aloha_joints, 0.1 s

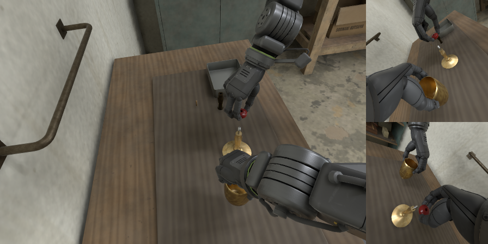R joints 107 19 -118 97 -106 38 -129, 544 31 897, -1 0 -100, 78 63 -1, 20, tips 12 24 104, 20 56 105, 5 57 105, -9 35 47, -18 35 43. L joints 97 52 -112 90 114 -40 -33, 567 203 871, 0 -1 -100, -53 85 -1, 48, tips 12 -7 105, 19 -67 105, 5 -68 105, -8 -36 47, -19 -35 43. Torso joints 651. Camera 625 433 1316, 11 -66 -74, -99 -5 -10
[1.697, 0.909, -1.949, 1.575, 1.996, -0.705, -0.569, 0.60, 0.012, -0.007, 0.105, 0.019, -0.067, 0.105, 0.005, -0.068, 0.105, -0.008, -0.036, 0.047, -0.019, -0.035, 0.043, 1.865, 0.337, -2.059, 1.696, -1.854, 0.670, -2.246, 0.25, 0.012, 0.024, 0.104, 0.020, 0.056, 0.105, 0.005, 0.057, 0.105, -0.009, 0.035, 0.047, -0.018, 0.035, 0.043, 0.651]

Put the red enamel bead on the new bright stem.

[1.699, 0.909, -1.949, 1.577, 1.995, -0.705, -0.566, 0.42, 0.015, -0.037, 0.099, 0.018, -0.053, 0.103, 0.005, -0.054, 0.101, -0.009, -0.036, 0.047, -0.019, -0.035, 0.043, 1.824, 0.280, -2.055, 1.640, -1.892, 0.661, -2.213, 0.06, 0.014, 0.038, 0.100, 0.019, 0.048, 0.102, 0.005, 0.050, 0.102, -0.009, 0.035, 0.048, -0.018, 0.035, 0.043, 0.651]
